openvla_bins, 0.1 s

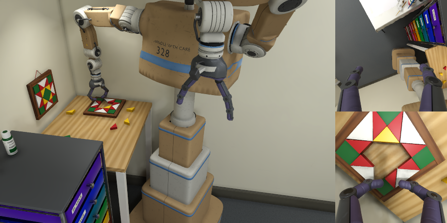R -424 -73 1611, -3 85 53, -79 31 -53, 30, tips 0 -23 130, 0 23 131. L 99 -11 704, -2 85 53, -86 -29 43, 126, tips 0 75 146, 0 -74 147. Base. Camera 840, 3 -85 -53

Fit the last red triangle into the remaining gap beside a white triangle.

134 132 117 129 107 115 60 128 128 128 128 128 128 128 128 128 128 128 128 255 128 128 128 128 128 128 128 128 128
